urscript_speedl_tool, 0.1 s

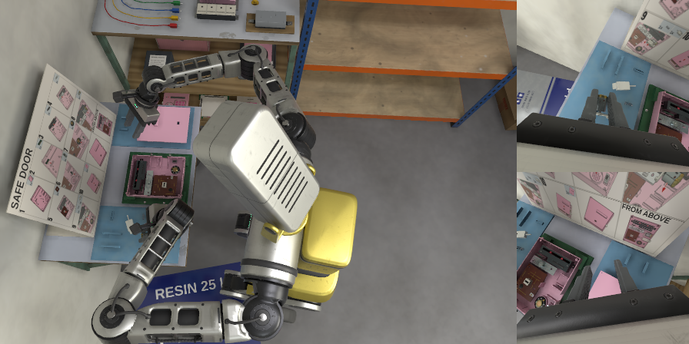R -365 1128 562, -48 81 -35, -59 0 81, 41. L -299 1137 226, -61 79 -11, -17 0 99, 18. Base. Camera 1204, 3 94 35, 100 -3 0

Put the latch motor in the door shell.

speedl(in_tool([0.000, 0.000, 0.000, 0.00, 0.00, 0.00]), a=5) # right
rq_move(160) # right
speedl(in_tool([-0.002, 0.105, -0.004, -0.45, 0.00, 0.59]), a=5) # left
rq_move(255) # left
set_base([0.000, 0.000, 0.00])
